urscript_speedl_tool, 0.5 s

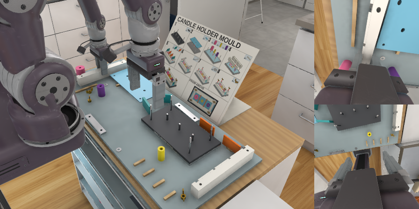R -30 423 603, 0 100 0, 60 0 -80, 94. L -246 640 1094, 0 100 0, 60 0 -80, 27. Base. Camera 687, 0 61 80, 100 0 0

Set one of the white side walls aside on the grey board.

speedl(in_tool([0.000, -0.001, 0.000, 0.00, 0.00, 0.00]), a=5) # right
rq_move(0) # right
speedl(in_tool([-0.013, 0.040, -0.118, 0.00, 0.00, 0.22]), a=5) # left
rq_move(203) # left
set_base([0.000, 0.000, 0.000])
